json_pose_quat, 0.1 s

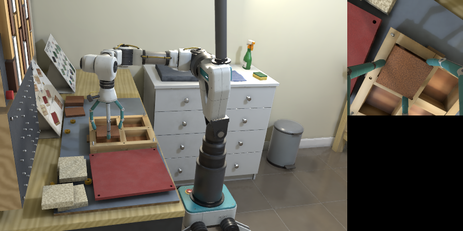R 552 98 85, 0 0 -100, 0 -100 0, 105, tips 0 -56 200, 52 31 200, -52 30 199. Base. Camera 632 1401 784, -25 -87 -43, -97 24 7
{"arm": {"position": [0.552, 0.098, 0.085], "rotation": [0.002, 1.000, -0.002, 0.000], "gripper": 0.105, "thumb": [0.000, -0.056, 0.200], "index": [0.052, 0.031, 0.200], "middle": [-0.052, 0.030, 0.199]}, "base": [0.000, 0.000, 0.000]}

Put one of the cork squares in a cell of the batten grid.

{"arm": {"position": [0.551, 0.100, 0.080], "rotation": [0.000, 1.000, -0.003, 0.001], "gripper": 0.090, "thumb": [0.000, -0.054, 0.200], "index": [0.039, 0.029, 0.200], "middle": [-0.038, 0.027, 0.199]}}
